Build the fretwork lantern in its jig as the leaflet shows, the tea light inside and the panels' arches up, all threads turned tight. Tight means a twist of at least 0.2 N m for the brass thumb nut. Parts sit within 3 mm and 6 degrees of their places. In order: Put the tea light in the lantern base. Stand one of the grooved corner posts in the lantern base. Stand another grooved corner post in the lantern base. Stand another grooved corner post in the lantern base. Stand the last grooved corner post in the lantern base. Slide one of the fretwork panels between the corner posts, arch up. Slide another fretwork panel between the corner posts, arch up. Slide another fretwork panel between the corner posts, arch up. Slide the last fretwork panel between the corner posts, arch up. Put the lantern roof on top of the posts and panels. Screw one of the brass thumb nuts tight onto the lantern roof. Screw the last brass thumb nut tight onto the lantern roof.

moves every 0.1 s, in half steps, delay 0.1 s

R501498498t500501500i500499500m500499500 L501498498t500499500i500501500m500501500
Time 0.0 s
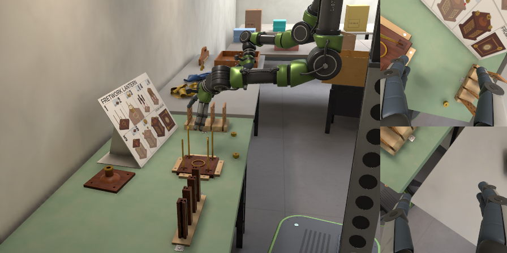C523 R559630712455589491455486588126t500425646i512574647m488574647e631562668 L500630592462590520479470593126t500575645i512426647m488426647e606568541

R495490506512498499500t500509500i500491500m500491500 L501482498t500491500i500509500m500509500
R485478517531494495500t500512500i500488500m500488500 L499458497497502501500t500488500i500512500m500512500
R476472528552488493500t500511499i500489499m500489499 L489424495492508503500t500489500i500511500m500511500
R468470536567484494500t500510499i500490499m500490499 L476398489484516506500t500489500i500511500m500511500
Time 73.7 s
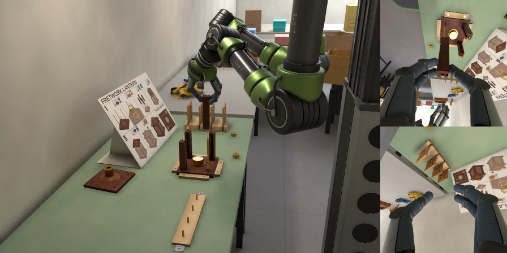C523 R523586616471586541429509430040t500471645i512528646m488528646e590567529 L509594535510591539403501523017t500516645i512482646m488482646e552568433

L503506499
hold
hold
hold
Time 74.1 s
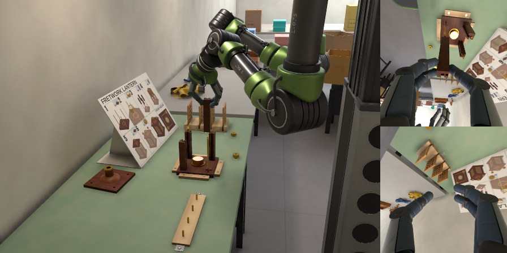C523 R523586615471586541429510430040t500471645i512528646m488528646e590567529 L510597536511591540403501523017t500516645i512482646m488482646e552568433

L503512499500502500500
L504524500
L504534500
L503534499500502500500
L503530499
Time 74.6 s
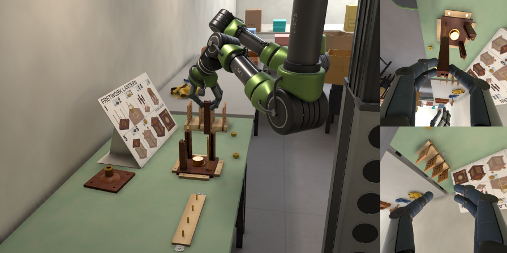C523 R523586616471586541429510430040t500471645i512528646m488528646e590567529 L510600536511591539403501524017t500516645i512482646m488482646e553568432

L501526498
R501498498
L502508496
hold
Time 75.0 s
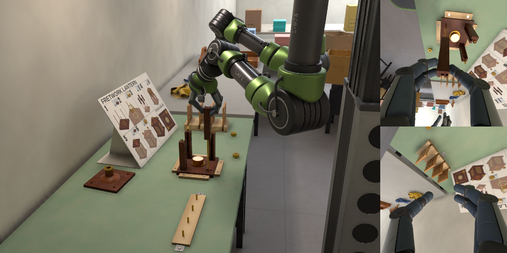C523 R523586616471586541429510430040t500471645i512528646m488528646e590567529 L510605537511591539403502525017t500516645i512482646m488482646e553568431

hold
hold
L503498499
hold
hold
L503498499
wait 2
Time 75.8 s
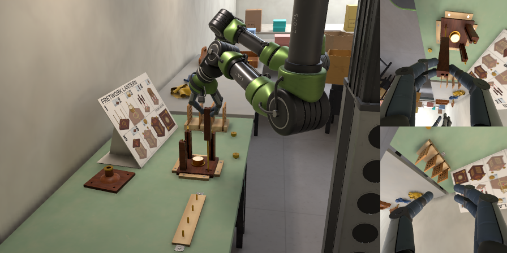C523 R523586616471586541429510430040t500471645i512528646m488528646e590567529 L510605537511591539403501525017t500516645i512482646m488482646e553568431

L503520499
L503542499
L504562497
L502570496
L502574496
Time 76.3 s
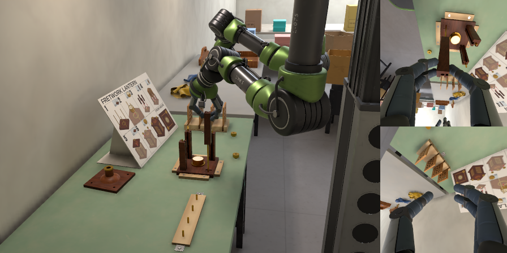C523 R523586616471586541429510430040t500471645i512528646m488528646e590567529 L510612537511591539403502525017t500516645i512482646m488482646e553568431

L501576498
L503578499
L503576499
L503572499
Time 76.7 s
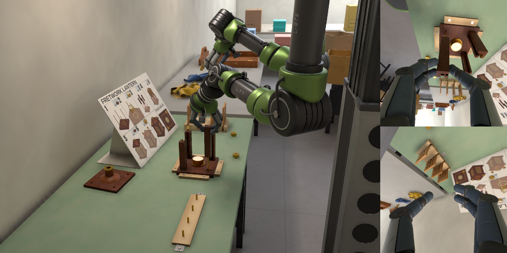C523 R523586616471586541429510430040t500471645i512528646m488528646e590567529 L510623537511591539403502525017t500516645i512482646m488482646e553568430

L501568498
L503556499
L503544499
L503526499
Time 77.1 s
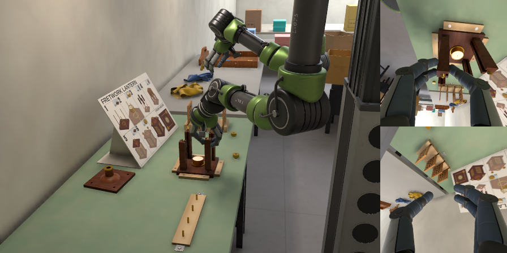C523 R523586615471586541429510430040t500471645i512528646m488528646e590567529 L510635537511591539403502525017t500516645i512482646m488482646e553568432

hold
hold
hold
R507476508500504500500t500504500i500496500m500496500 Lt500495498i500505499m500504499
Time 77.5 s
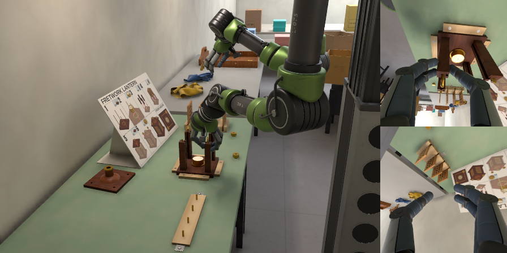C523 R523586615471586541429510430040t500471645i512528646m488528646e590567529 L510637537511591540403501525017t500516645i512482646m488482646e553568432

R517458519497512501500t500505500i500495500 L501500498t500498500i500502500m500501500
R535462547496532500500t500505500m500495500 L501496498t500501500i500499500m500499500
R551490570493550501500t500505500i500495500m500496500 L501490498t500502500i500498500m500498500
R557534582490562502500t500505500i500495500m500496500 L503474499t500503500i500497500m500497500
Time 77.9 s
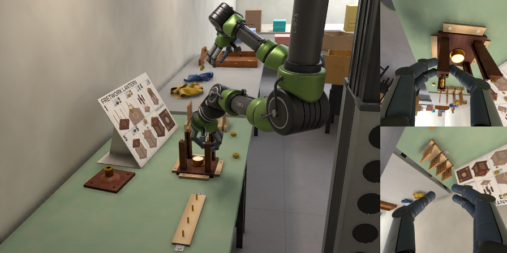C523 R526581620475587543423508437030t500476645i512523646m488523646e587568531 L510637536511591539403501525020t500518645i512481646m488481646e553568432

R553574580490564502500t500501500i500499500m500499500 L503454499t500504500i500496500m500496500
R545602570492564503500t500504498i500497499m500496499 L502428496t500510500i500492500m500492500
R536616561495564502500t500501500i500499500m500499500 L500404491500496500500i500494500
R523624555494566504500t500504499i500497499m500498499 L497384479501492503500
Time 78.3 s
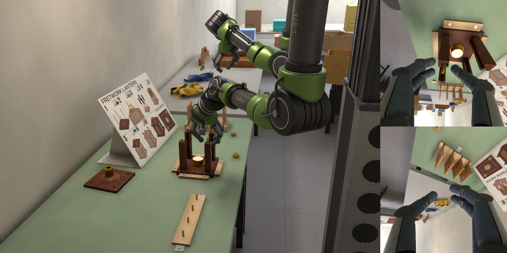C523 R535593633489589544405504468022t500480644i512519646m488520646e578568539 L510629537511591539403501524033t500525645i512475646m488475646e553568431

R513628552494568504500t500506499i500495499m500496499 L492372465502486505500i500498500
R502628547494568504500t500499501i500500501m500499501 L486372445502476510500t500501500
R494624541496564505500t500500501i500500501m500500501 L479382426503466512500
R494606528498548504500t500496501i500503501 L474398404504456515500
